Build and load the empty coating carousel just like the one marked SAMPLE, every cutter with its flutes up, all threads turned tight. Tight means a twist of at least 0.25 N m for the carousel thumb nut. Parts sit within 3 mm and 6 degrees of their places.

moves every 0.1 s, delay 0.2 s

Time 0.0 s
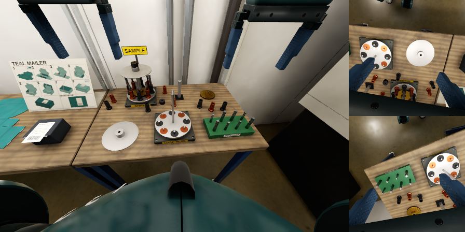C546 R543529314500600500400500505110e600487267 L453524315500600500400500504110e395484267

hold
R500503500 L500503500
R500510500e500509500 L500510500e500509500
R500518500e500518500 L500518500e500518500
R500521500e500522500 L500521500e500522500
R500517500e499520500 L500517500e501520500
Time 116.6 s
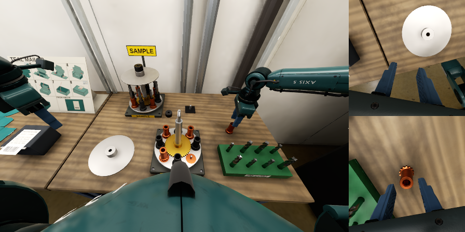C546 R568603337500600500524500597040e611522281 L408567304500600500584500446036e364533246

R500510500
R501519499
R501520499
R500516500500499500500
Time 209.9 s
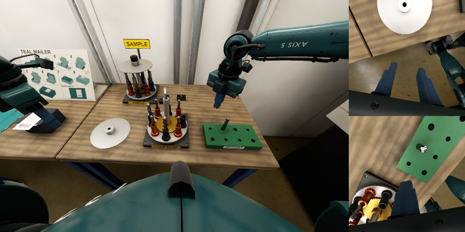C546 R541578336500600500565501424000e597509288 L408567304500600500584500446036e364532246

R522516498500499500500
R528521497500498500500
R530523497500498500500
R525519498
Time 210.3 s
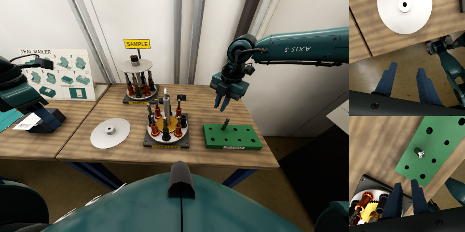C546 R547583335500600500566500425025e603513285 L408567304500600500584500446036e364532246

R518514498499499499500
R509506499
hold
R500500500
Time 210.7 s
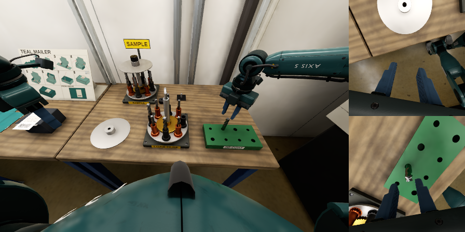C546 R557590334500600500568499426030e607517282 L408567304500600500584500446036e364532246

hold
R500501500
R500509500
R501518500
R501520500501500501500
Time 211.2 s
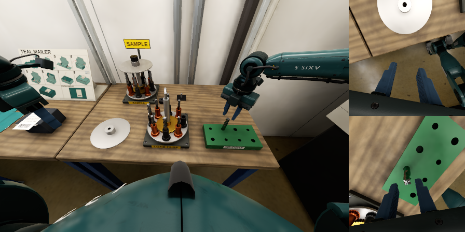C546 R557592334501600500568499426030e608517283 L408567304500600500584500446036e364532246

R500516500
R500514499500500500500
R500511500
R500507500
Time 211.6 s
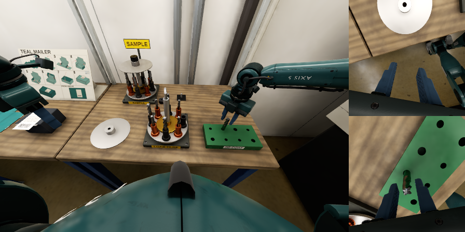C546 R557600334500600500568500426030e608521284 L408567304500600500584500446036e364532246

hold
hold
hold
R500499500500500500470
hold
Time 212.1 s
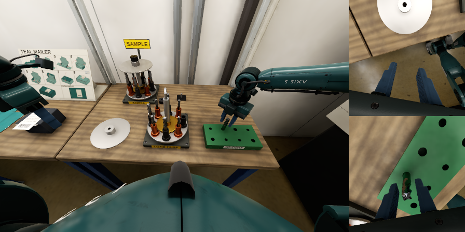C546 R557602334500600500568500426030e608521284 L408567304500600500584500446036e364532246

R500500500
hold
hold
hold
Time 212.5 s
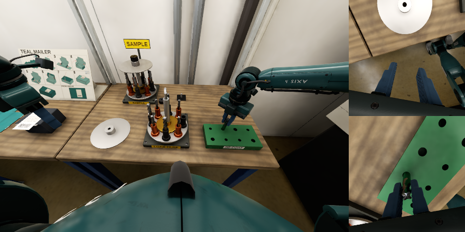C546 R557602334500600500568500426015e608521284 L408567304500600500584500446036e364532246

R500495500
R500484500e500491497
R497474501e498486497
R491469501500501500500
R480469502500504500500
R466472504500508500500
